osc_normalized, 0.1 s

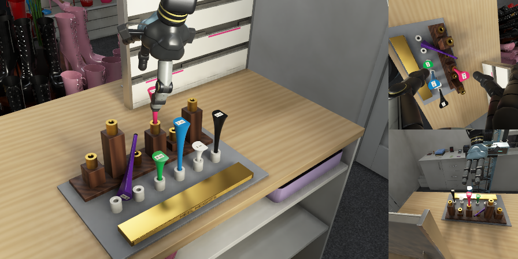R 806 -2 291, 34 13 -93, 93 -19 32, 103, tips 0 -69 176, 30 124 157, 0 58 178, -30 124 157. Camera 34 353 736, 70 -44 -57, -51 -86 3

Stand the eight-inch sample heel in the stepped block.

[-0.043, 0.051, -0.007, 0.037, -0.032, -0.099, -0.12, 0.000, 0.017, 0.000, 0.000, 0.000, 0.000, 0.000, -0.022, 0.000, 0.000, 0.000, 0.000]
